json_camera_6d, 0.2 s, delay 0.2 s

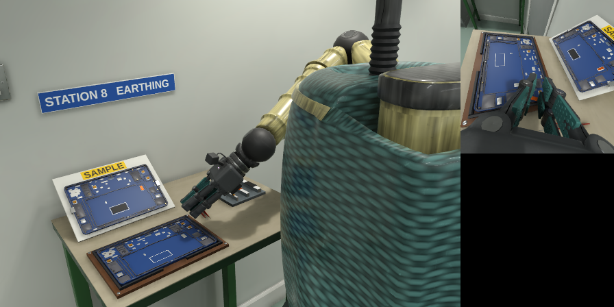R -97 134 989, -74 67 7, -23 -34 91, 14. Camera 1337, -4 -94 -35
{"arm": {"position": [-0.097, 0.134, 0.989], "rotation": [-0.638, -0.657, -0.401, -0.226, -0.339, 0.913], "gripper": 0.014}}

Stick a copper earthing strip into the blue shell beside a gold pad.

{"arm": {"position": [-0.116, 0.157, 0.955], "rotation": [-0.567, -0.605, -0.559, -0.496, -0.291, 0.818], "gripper": 0.011}}
